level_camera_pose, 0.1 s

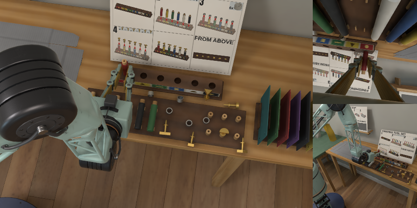R -109 1195 554, 15 42 90, -99 0 16, 20. Base. Camera 1278, 0 94 35, 100 0 0
R473799388515542590401500516020 B500500500

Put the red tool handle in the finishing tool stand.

R473802388515542590401500516000
